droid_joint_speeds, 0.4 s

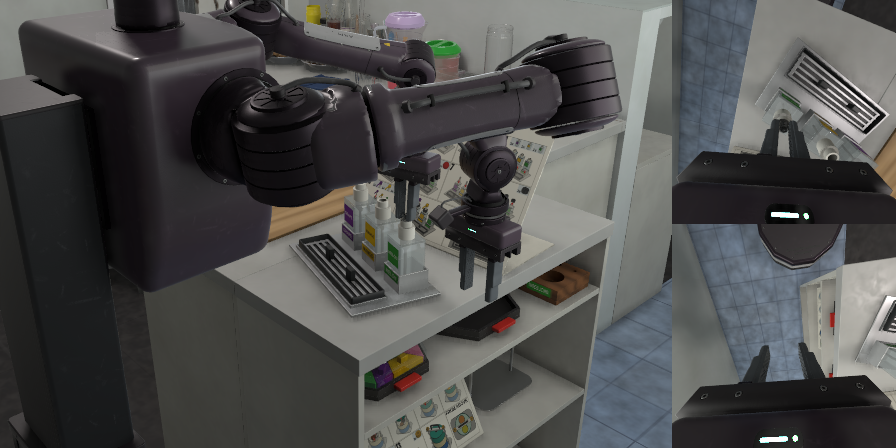R joints 101 33 -118 97 -67 6 155, 490 -157 159, 0 0 -100, 4 100 0, 40. L joints 92 10 -113 51 -75 18 146, 604 112 161, -5 -1 -100, -22 98 0, 13. Torso joints 814. Base. Camera -379 -820 783, 59 68 -43, 75 -66 -1

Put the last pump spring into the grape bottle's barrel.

[0.00, 0.00, 0.00, 0.00, 0.00, 0.00, 0.00, 0.63, 0.01, 0.00, 0.00, 0.01, -0.01, 0.00, 0.00, 0.77, 0.000, 0.000, 0.000, 0.000]
